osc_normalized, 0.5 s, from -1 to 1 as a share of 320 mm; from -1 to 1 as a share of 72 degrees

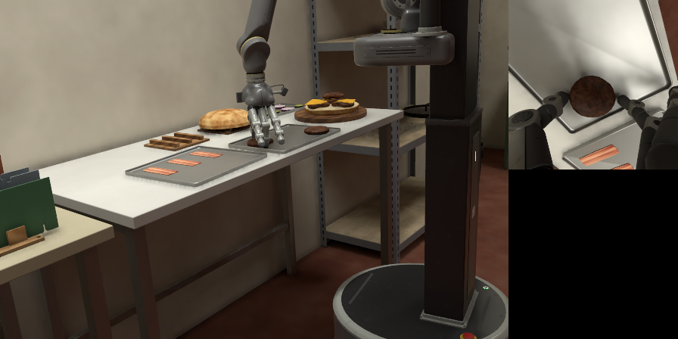R 437 261 877, 0 0 -100, -72 69 0, 88, tips 0 -57 176, 30 125 157, 0 55 178, -30 124 157. Base. Camera -424 1677 1252, 51 -81 -28, -86 -51 -8

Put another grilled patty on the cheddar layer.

[0.001, 0.001, 0.000, 0.000, 0.000, 0.000, 0.07, 0.000, 0.031, -0.005, 0.000, 0.000, 0.000, 0.000, -0.030, -0.004, 0.000, 0.000, 0.000, 0.000, 0.000, 0.000]
